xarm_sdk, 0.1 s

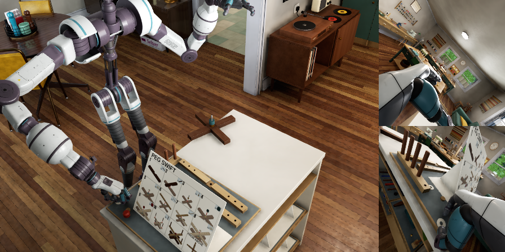R 601 -527 17, 4 0 -100, 88 47 4, 17, tips 24 32 134, 26 84 135, 8 55 93. L 518 488 561, 68 -72 -12, -73 -68 -2, 119, tips 21 14 152, 30 -130 154, 6 -130 154. Base. Camera 1613 -1043 1329, -54 55 -64, 74 67 -6
right.set_servo_cartesian([600.8, -527.3, 16.7, 178.0, 1.1, 118.1])
right.set_gripper_position(119)
right.move_thumb(24.4, 32.3, 133.6)
right.move_index(25.6, 84.2, 135.5)
right.move_middle(8.3, 54.5, 92.9)
left.set_servo_cartesian([518.3, 488.1, 561.4, -168.4, -82.9, -58.4])
left.set_gripper_position(850)
left.move_thumb(21.4, 13.5, 151.9)
left.move_index(29.9, -129.6, 153.6)
left.move_middle(5.8, -130.1, 154.5)
base.move(0.0, 0.0, 0.0)

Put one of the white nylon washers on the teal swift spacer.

right.set_servo_cartesian([600.8, -527.3, 10.8, 178.0, 1.2, 118.0])
right.set_gripper_position(116)
right.move_index(25.3, 83.9, 134.7)
right.move_middle(8.8, 54.5, 93.0)
left.set_servo_cartesian([518.5, 488.1, 561.3, -168.5, -82.9, -58.3])
base.move(0.0, -0.1, 0.0)
